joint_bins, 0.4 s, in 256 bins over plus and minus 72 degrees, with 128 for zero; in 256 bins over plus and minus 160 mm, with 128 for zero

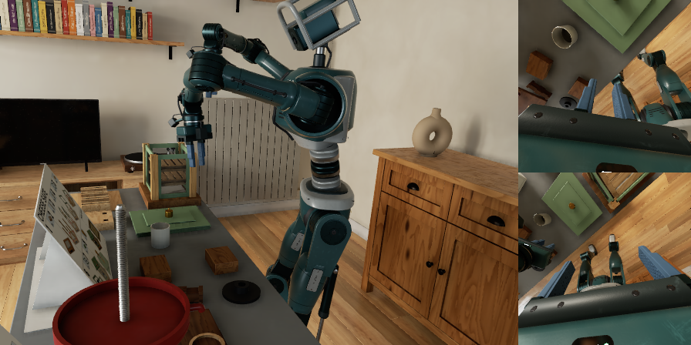R joints 123 36 -95 103 -60 98 -112, 397 -125 460, 0 0 -100, 0 -100 0, 110. L joints 107 26 -114 105 107 -78 34, 401 99 253, -12 9 -99, -62 -78 0, 28. Torso joints 479. Base. Camera 142 1371 593, 4 -96 -27, -100 -6 6

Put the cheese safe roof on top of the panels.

128 128 128 128 128 128 128 255 128 128 128 128 128 128 128 65 128 82 169 146
